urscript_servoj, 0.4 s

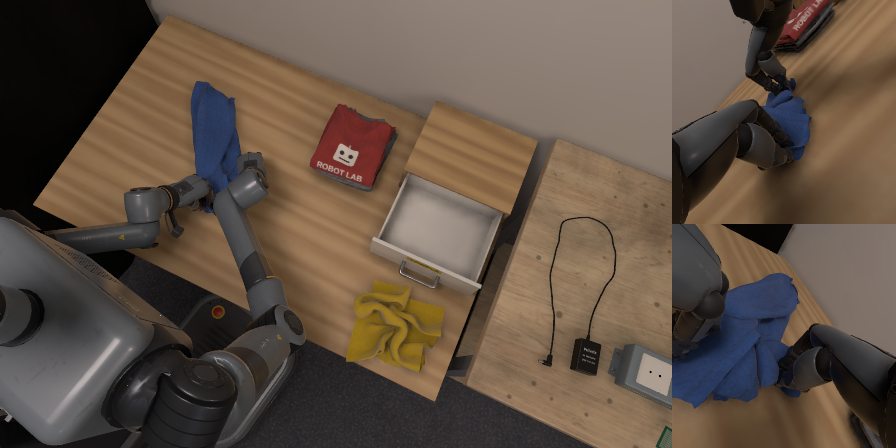R joints 26 6 -62 72 10 -42 24, 498 129 19, 2 2 -100, 70 71 3, 0, tips 16 38 125, 24 52 125, 6 53 126, -13 48 121. L joints -22 36 -39 112 -19 -44 53, 371 184 20, 3 0 -100, -100 8 -3, 0, tips 16 -37 125, 24 -53 126, 6 -54 126, -13 -48 121. Torso joints 762. Base. Camera 221 -353 1196, 25 18 -95, 58 -81 0
servoj([0.4454, 0.1084, -1.0799, 1.2533, 0.1812, -0.7288, 0.4217]) # right
rq_move(255) # right
set_thumb([0.016, 0.038, 0.125]) # right
set_index([0.024, 0.052, 0.125]) # right
set_middle([0.006, 0.053, 0.126]) # right
set_ring([-0.013, 0.048, 0.121]) # right
servoj([-0.3894, 0.6318, -0.6866, 1.9614, -0.3301, -0.7628, 0.9294]) # left
rq_move(255) # left
set_thumb([0.016, -0.037, 0.125]) # left
set_index([0.024, -0.053, 0.126]) # left
set_middle([0.006, -0.054, 0.126]) # left
set_ring([-0.013, -0.048, 0.121]) # left
set_torso([0.762])
set_base([0.000, 0.000, 0.0000])

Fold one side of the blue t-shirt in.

servoj([0.4515, 0.0991, -1.0807, 1.2336, 0.1840, -0.7221, 0.4211]) # right
rq_move(254) # right
set_thumb([0.021, 0.072, 0.109]) # right
set_index([0.022, 0.032, 0.116]) # right
set_middle([0.006, 0.043, 0.120]) # right
servoj([-0.3825, 0.6297, -0.6869, 1.9525, -0.3239, -0.7606, 0.9283]) # left
set_thumb([0.021, -0.071, 0.109]) # left
set_index([0.022, -0.033, 0.117]) # left
set_middle([0.006, -0.043, 0.120]) # left
set_ring([-0.012, -0.048, 0.121]) # left
set_base([0.000, 0.000, -0.0001])
